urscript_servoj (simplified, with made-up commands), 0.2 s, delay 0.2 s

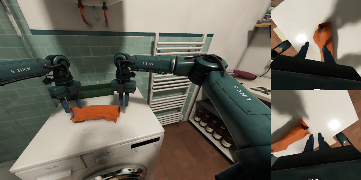R joints 110 25 -99 82 -67 92 -91, 488 -90 106, -8 5 -100, -54 -84 0, 16. L joints 111 24 -108 68 -64 94 -88, 540 151 102, -11 -1 -99, 77 -63 -8, 47. Torso joints 280. Base. Camera 116 -28 385, 84 -27 -47, -31 -95 0
right: servoj([1.9157, 0.4279, -1.7363, 1.4366, -1.1624, 1.5995, -1.5802])
right: rq_move(219)
left: servoj([1.9450, 0.4120, -1.8857, 1.1858, -1.1205, 1.6353, -1.5352])
left: rq_move(146)
set_torso([0.280])
set_base([0.000, 0.000, 0.0000])

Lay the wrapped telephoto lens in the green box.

right: servoj([1.9834, 0.5879, -1.7233, 1.5747, -1.1317, 1.6585, -1.5864])
left: servoj([1.9110, 0.1386, -1.9161, 0.8956, -1.0526, 1.6820, -1.1462])
left: rq_move(42)
